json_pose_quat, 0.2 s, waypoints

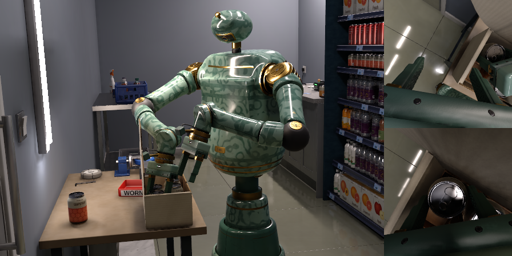R 483 39 894, 34 8 -94, 23 -97 0, 68. L 459 177 997, 38 -10 -92, -23 -97 0, 81. Base. Camera 1349 1340 1417, -61 -77 -18, -78 63 -4
{"right": {"position": [0.483, 0.039, 0.894], "rotation": [0.019, -0.977, -0.115, -0.177], "gripper": 0.068}, "left": {"position": [0.459, 0.177, 0.997], "rotation": [0.025, 0.973, -0.115, 0.199], "gripper": 0.081}, "base": [0.000, 0.000, 0.000]}

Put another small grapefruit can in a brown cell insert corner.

{"right": {"position": [0.481, 0.040, 0.927], "rotation": [0.019, -0.978, -0.111, -0.178], "gripper": 0.072}}
